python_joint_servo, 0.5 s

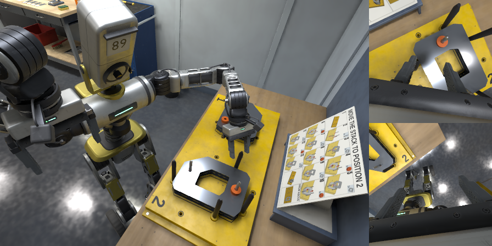R joints -13 147 50 81 146 -114 37, 332 -229 466, 0 0 -100, 0 -100 0, 110. L joints 94 63 -78 110 -94 82 29, 482 258 190, 39 -13 -91, -32 -95 0, 56. Torso joints 421. Base. Camera 675 -241 814, -50 50 -70, 68 73 4
right.servo_j([-0.220, 2.559, 0.878, 1.405, 2.550, -1.986, 0.637])
right.gripper.move(0.110)
left.servo_j([1.642, 1.107, -1.366, 1.926, -1.648, 1.439, 0.500])
left.gripper.move(0.056)
torso.move(0.421)
base.move(0.000, 0.000, 0.000)

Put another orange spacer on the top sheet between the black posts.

left.servo_j([1.603, 1.552, -1.296, 2.110, -1.460, 1.416, 0.131])
left.gripper.move(0.059)
